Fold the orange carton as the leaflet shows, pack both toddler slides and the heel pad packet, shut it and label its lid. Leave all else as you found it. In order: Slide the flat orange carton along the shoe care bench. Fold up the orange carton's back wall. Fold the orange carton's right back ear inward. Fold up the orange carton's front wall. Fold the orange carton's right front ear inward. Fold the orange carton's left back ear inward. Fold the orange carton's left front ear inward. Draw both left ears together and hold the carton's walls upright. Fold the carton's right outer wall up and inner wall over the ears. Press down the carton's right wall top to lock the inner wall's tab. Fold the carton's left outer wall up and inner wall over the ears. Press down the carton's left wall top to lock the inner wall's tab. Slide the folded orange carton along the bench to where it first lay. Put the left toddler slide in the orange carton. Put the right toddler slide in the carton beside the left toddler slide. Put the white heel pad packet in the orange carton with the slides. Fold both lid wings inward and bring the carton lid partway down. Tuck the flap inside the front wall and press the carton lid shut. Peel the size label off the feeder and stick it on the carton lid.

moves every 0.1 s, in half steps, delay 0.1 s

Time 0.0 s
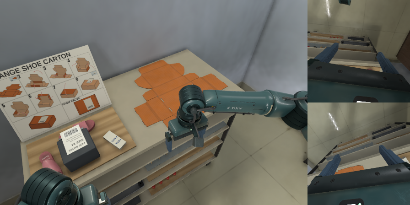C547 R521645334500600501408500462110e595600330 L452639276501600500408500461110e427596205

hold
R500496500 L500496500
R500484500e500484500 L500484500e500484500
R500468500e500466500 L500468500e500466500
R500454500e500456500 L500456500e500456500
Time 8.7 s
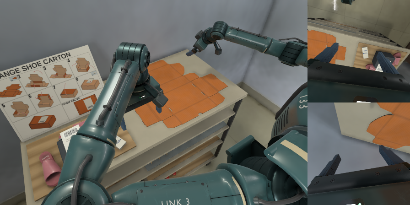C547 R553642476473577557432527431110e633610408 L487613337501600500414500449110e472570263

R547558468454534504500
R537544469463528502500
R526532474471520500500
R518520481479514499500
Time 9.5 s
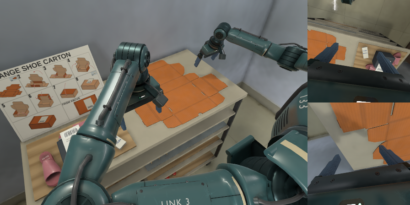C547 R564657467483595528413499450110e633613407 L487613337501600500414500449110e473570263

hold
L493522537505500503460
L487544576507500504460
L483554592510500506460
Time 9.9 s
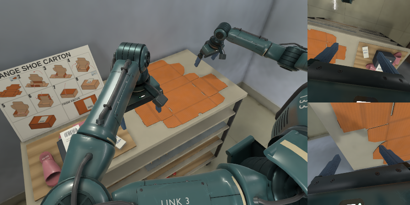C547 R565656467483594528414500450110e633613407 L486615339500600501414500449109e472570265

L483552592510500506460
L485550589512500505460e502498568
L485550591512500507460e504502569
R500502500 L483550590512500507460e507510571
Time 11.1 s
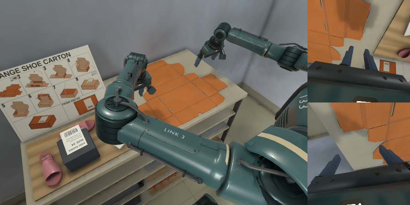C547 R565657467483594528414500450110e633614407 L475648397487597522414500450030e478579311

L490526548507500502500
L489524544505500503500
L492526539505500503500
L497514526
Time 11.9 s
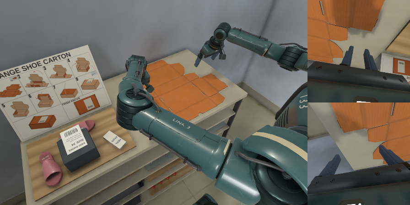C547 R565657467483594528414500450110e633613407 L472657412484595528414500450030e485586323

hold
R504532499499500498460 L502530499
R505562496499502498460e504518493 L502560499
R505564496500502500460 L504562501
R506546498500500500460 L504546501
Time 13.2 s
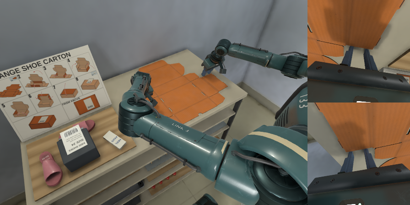C547 R570674460483594530413501450030e644623404 L477673405484594529414500450030e482592319

R536506441 L531504446
R535506439 L530504444e478486465
R533508439496502499500e549508489 L530504444498502501500e480484466
R534508441 L533504445e482488465
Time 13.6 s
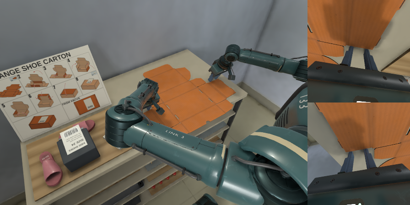C547 R577674448483594530413500450030e656626402 L483674394483594529413500450030e477588311

R534508443495502497500 L530504448498502499500e485492469
R531508446 L527504453e486492473
R526508451 L523504461
R523508461 L520502468
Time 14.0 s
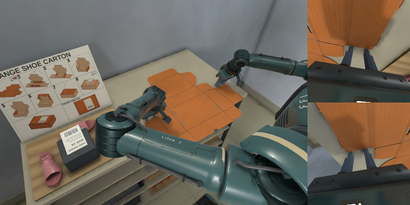C547 R583674439484594530413501451030e663627400 L489674385484594529413500451030e475587306

R515508473495502497500 L511502480
R508504490494504500540 L502500493
R498484509486510504540 L498482501
R496464524479518508540 L497464505499496498540
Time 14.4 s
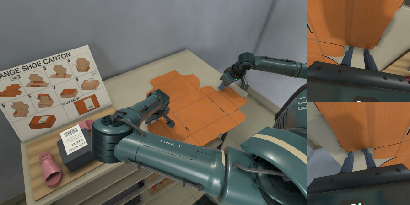C547 R585674434484594529413500452032e666627399 L492674380484595529413500451030e474587303

R497462526473526514540e486482510 L515462510498484494540
R501478518467530517540 L538474508497472488540
R503486518465532518540 L552478509496462486540
R504486515465534518500 L560480507495456483540
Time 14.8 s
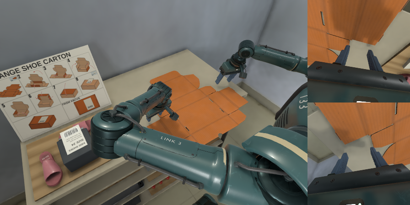C547 R585667439478597511405481473073e663625400 L497666382486596525422504438059e475583306

R504484515465534518500 L565478509495454483537
R504486515465534518500 L567478509495454483500
R503486518465534518500 L565478509495454483500e520492536
R502488516465534518500 L562480508495454481500
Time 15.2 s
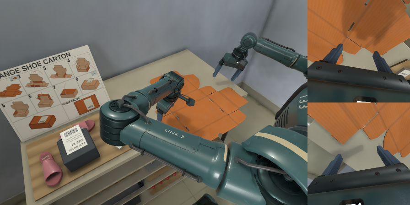C547 R586664442467594494406467502099e663625401 L509662384490598518445509417090e478583312

R500492515466534520500 L565486509495454481500
R496496516466534520500 L567492509495454483500
R492500515465532518500 L567498511495454483500
R489504513465532518500 L567500511495454481500
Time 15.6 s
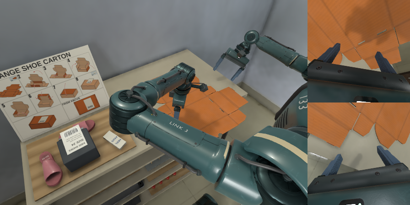C547 R586662445451585481416459535099e661627400 L523659386498599512478511403100e482583320

R487508512465534518500 L565502509495454483500e520510530
R485510512465534518500 L567502509495454483500e525506531
R485510512465534518500 L569502510495454483500
R485510512467534517500 L565502509495454483500
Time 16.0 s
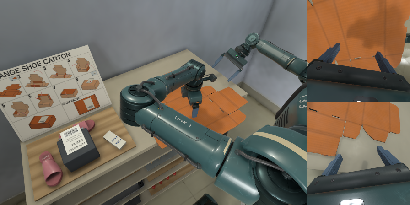C547 R582664448432569474437465569099e657630398 L540659389509599509519507402100e489586328

R485508512466534520500 L560502509495456483500
R485508512466534520500 L552500509496464485500
R485510514465532518500 L532500504498480492500
R485510512465532518500 L511500501
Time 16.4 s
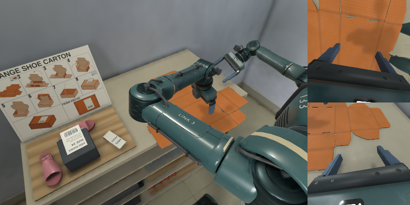C547 R579666451417552477462479590099e655635395 L552659391518598510548500412100e492589332

R485508512465534518500
R487508512469532517500
R492506508480520512500
hold
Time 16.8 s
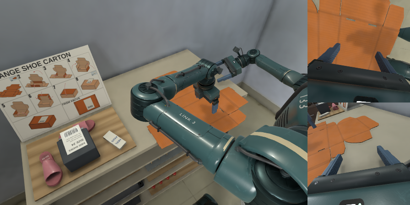C547 R576668453408538486484498599099e654639392 L553659391518598510548500413100e492589332

hold
hold
R493504496 L499532498
R487508491 L500564494e504530501
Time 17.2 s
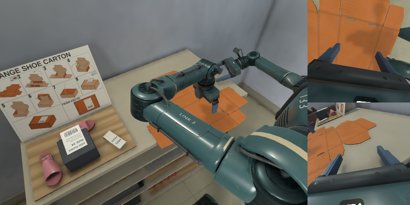C547 R575668454407535488487500599099e654640391 L553660391518598510548500412100e492591332

R490506492 L500564494e504528501
L499546496e504522501
L501534498e501520498
L500528500502498499500e502512499
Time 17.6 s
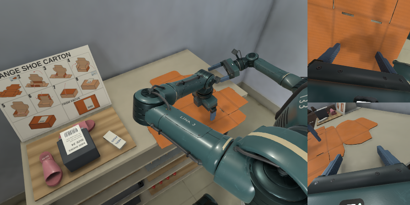C547 R574669452407536488487500599099e653640390 L553671390518598510548500412100e493595332

R498500501 L500516500512500505500e497504497
L503514497522500513500e490568472
L499512498529500517500e492628446
L498512499531498516500e503632441
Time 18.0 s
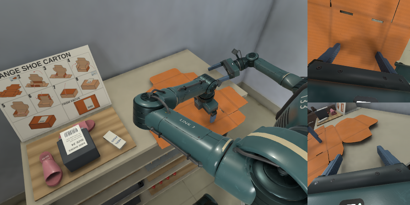C547 R574669452407535488487500599099e653640390 L553673389513597518548510413100e492601330

R477502490 L496512499531498516500e513608447
R444504478 L494512500531498516500e518588452
R423506469 L494514500522496513500e513558465
R421504470 Le508526483
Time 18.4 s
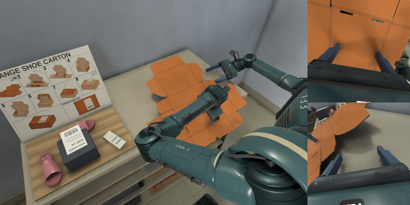C547 R566670449407536488487500599099e649642389 L554672389500590543544539419100e495626318

R429504474 L492516502
R438504477
R461502486501500502500 L492518502491498496500e505512496
R484498496499500504500 L493520504478498489500e512518499
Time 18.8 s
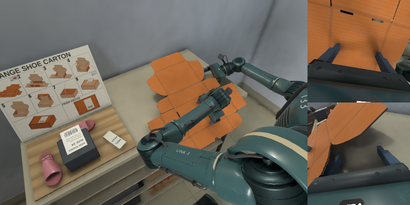C547 R552670443407535488487500599099e643643388 L554672389500590544545539420100e495627317

R494500502499502504500 L493522506471500485500e519520503
R499498504500502506500 L493522504469500484500e521516509
R505486496499496511500 L493522504467498484500e518506514
R507468481496488518500 L494524502467498484500e515498519
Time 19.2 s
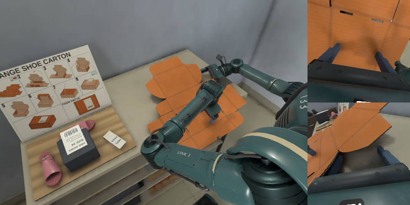C547 R551670443406532487487500599099e642644387 L554672389510596526548519414100e498629318

R506462469497484519500 L494522502476500488500
R505464464497482519500 L496520499
R504470460500480516500
R503478456506478513500
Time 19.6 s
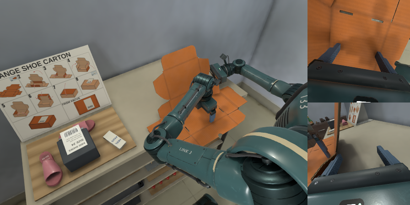C547 R553663436405518475475497597099e643645385 L553673390518598512549502413099e500628322

R499488467505484509500
hold
R495514514496506493500
R493526541493516481500
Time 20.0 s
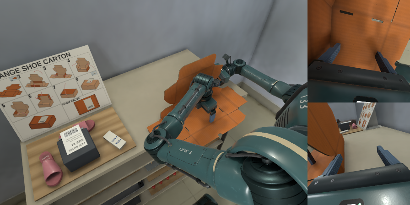C547 R553660431406513467466492594099e643645385 L553673390518598511549501413099e500628322

R494540555495520472500
R497548557498520469500 L498518499498500501500
R504544545501516475500
R513532532503510481500
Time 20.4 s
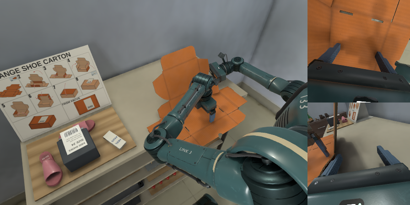C547 R552667442407530480479500598099e641641390 L553673390519598510549500413099e500628322

R539518529502508485500e526490514
R565510534501506487500e544488511
R580508534501506487500
R579508532501506489461
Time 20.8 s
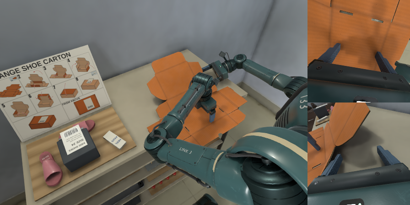C547 R562670449410540486484500599099e649639392 L553673390519598510549500413099e500628322

R567504517502500491500
R545500492500492494500
R534498456501480496500
R535496422501468496500
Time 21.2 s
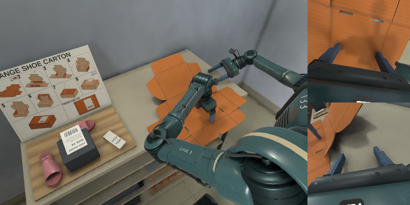C547 R574671451412545485484500599076e655638392 L553673390519598510549500413099e500628322

R531502415500460494500
R520510422502454493500
R507510450501466498500
R501506481
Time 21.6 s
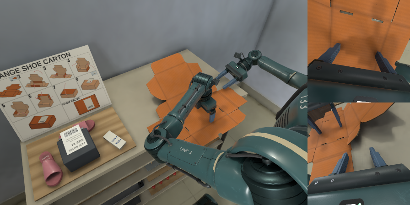C547 R581671434422550462457500590060e661639390 L553673390519598510549500413099e500628322

hold
hold
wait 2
R499502502
R497502503
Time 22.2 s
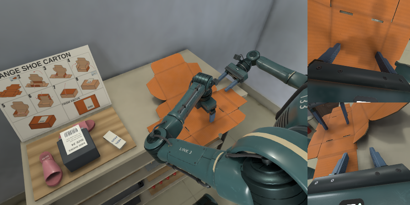C547 R581671432424549458451500587060e660639390 L553673390519598510549500413099e500628322

hold
R498502501
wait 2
R477504492499498498500
R447508479499496498500
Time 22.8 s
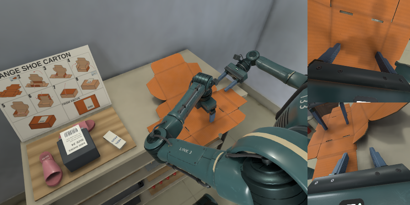C547 R581672432424550458451500587060e659639391 L553673390519598510549500413099e500628322

R448504475500496500500
R473498478501498502500
R500486469499500504500
R519474455495500505500
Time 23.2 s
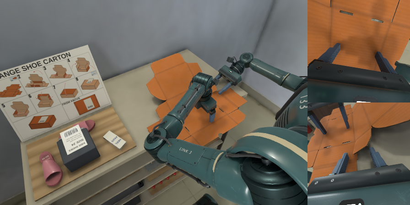C547 R572672427425550456449500586060e656641390 L553673390519598510549500413099e500628322

R519470447494500508500e552512469
R506476445493500512500e539514469
R484478450492500515500
R465478462492500515507
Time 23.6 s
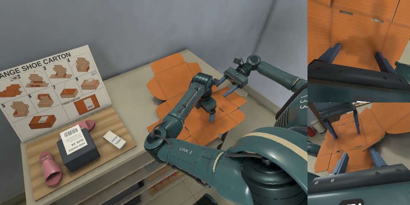C547 R575666416422543454449500586060e665644383 L553673390519598510549500413099e500628322

R448482470492498510500
R437492476495498505517
R439504481
R449512487501500498519
